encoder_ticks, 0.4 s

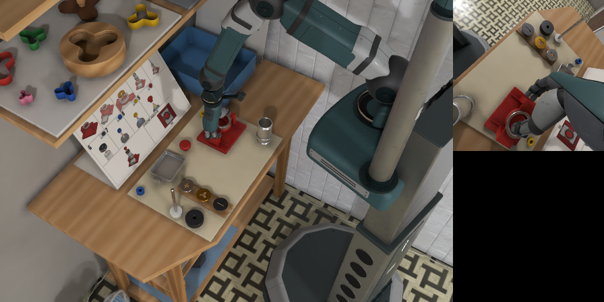R joints -24 58 101 19 -78, 485 155 128, 14 -58 -80, -15 79 -60, 61, tips 15 9 125, 21 85 126, 4 86 125. Torso joints 851. Base. Camera -297 872 1426, 43 -40 -81, -69 -72 -1
1778,2709,3200,2268,1158,61,15,9,125,21,85,126,4,86,125,851,0,0,2048

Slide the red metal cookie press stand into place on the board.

1772,2735,3167,2292,975,62,15,9,125,21,85,126,4,86,125,851,0,0,2048
